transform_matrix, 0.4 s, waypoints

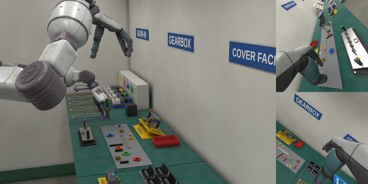R 630 -290 539, 0 0 -100, 100 0 0, 119, tips 21 -14 152, 30 130 154, 6 130 155. L 746 330 104, 27 9 -96, -33 94 0, 21, tips 21 -28 153, 23 -84 155, 9 -54 93. Base. Camera 266 -1655 691, 32 92 -22, 94 -34 -2
right matrix: 0.001 1.000 0.001 0.630 1.000 -0.001 0.001 -0.290 0.001 0.001 -1.000 0.539; gripper: 0.119; thumb: 0.021 -0.014 0.152; index: 0.030 0.130 0.154; middle: 0.006 0.130 0.155
left matrix: -0.904 -0.330 0.271 0.746 -0.316 0.944 0.095 0.330 -0.288 0.000 -0.958 0.104; gripper: 0.021; thumb: 0.021 -0.028 0.153; index: 0.023 -0.084 0.155; middle: 0.009 -0.054 0.093
base: 0.000 0.000 0.000

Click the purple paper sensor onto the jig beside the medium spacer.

right matrix: 0.001 1.000 0.001 0.630 1.000 -0.001 0.002 -0.290 0.002 0.001 -1.000 0.539
left matrix: -0.950 -0.114 0.292 0.771 -0.110 0.993 0.028 0.330 -0.293 -0.005 -0.956 0.094; gripper: 0.016; thumb: 0.021 -0.032 0.153; index: 0.023 -0.081 0.154; middle: 0.008 -0.054 0.093
